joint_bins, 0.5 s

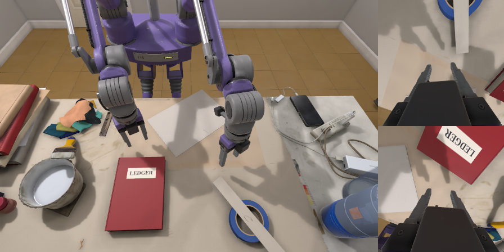R joints -14 40 112 -2 82 -12, 551 -24 50, 0 0 -100, 45 -89 0, 50. L joints 9 48 101 -1 77 24, 636 289 67, 7 4 -100, 54 -84 0, 50. Torso joints 272. Camera 889 144 629, -56 3 -83, 3 100 1

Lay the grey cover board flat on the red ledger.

128 141 143 128 128 125 159 156 90 171 136 137 87 159 128
